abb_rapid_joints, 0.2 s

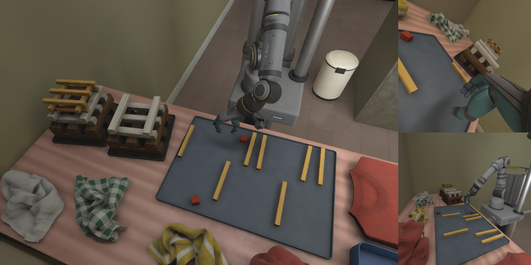R joints -23 0 -14 132 -46 58 118, 376 -54 90, 0 -1 -100, 18 -98 1, 31, tips 13 18 104, 18 62 105, 4 62 105. Torso joints 536. Base. Camera 904 56 790, -56 -23 -80, -34 94 -3
MoveAbsJ [-23.2,-0.2,-13.6,131.9,-46.1,57.5,117.9], vmax, fine, tool0;
g_MoveTo 31.2;
Set_thumb [12.9,17.7,104.2];
Set_index [17.8,61.6,105.1];
Set_middle [3.7,61.5,105.2];
Set_torso [536.0];
Set_base [0.0,0.0,0.0];

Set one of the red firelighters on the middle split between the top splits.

MoveAbsJ [-28.3,-0.1,-8.1,135.9,-43.0,60.0,127.5], vmax, fine, tool0;
g_MoveTo 32.0;
Set_thumb [13.0,16.8,104.3];
Set_index [17.8,61.9,105.1];
Set_middle [3.7,61.7,105.2];
Set_base [-0.1,-0.1,0.0];
